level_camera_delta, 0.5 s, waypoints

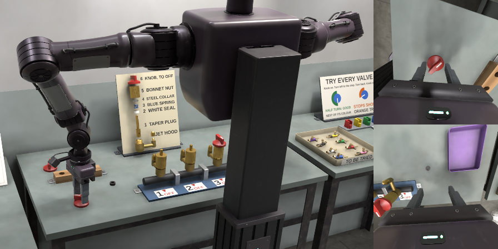R 297 741 1726, 0 100 0, 90 0 43, 64. L -280 865 1392, 1 100 0, -58 0 82, 47. Base. Camera 896, 2 40 92, 100 -6 0

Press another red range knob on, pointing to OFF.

R500499500500500500500 L501502499500500500460 B500500500
